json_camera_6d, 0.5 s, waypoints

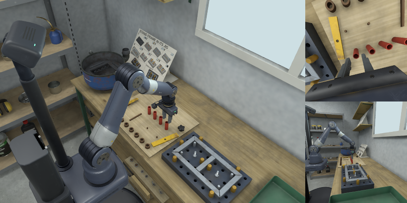R 84 102 1451, -1 73 68, -63 -53 56, 35. Base. Camera 1169, 1 -73 -68
{"arm": {"position": [0.084, 0.102, 1.451], "rotation": [-0.775, 0.427, -0.466, -0.632, -0.534, 0.562], "gripper": 0.035}, "base": [0.000, 0.000, 0.000]}

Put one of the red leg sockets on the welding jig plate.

{"arm": {"position": [0.085, 0.132, 1.479], "rotation": [-0.775, 0.427, -0.466, -0.632, -0.534, 0.561], "gripper": 0.035}, "base": [0.000, 0.000, 0.000]}
